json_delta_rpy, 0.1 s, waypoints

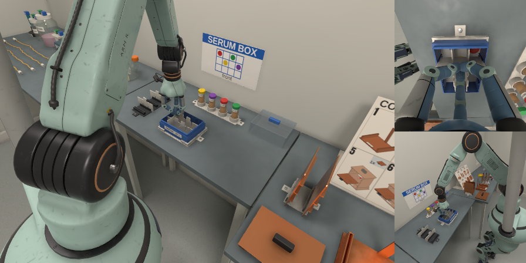R 371 275 76, 1 -1 -100, 94 -35 2, 0, tips 0 -6 145, 5 3 145, -7 5 145. Base. Camera -40 -302 601, 51 55 -67, 75 -66 3

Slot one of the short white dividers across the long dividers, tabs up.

{"arm": {"position": {"x": 0.4, "y": 0.0, "z": -13.0}, "rotation": {"roll": 0.1, "pitch": 0.2, "yaw": 0.0}, "grip": 0.29, "thumb": {"thumb_x": 0.0, "thumb_y": 27.8, "thumb_z": -21.4}, "index": {"index_x": -33.0, "index_y": -19.1, "index_z": -33.9}, "middle": {"middle_x": 34.2, "middle_y": -20.3, "middle_z": -34.1}}, "base": {"forward": -0.4, "left": 0.9, "turn_left": 0.0}}
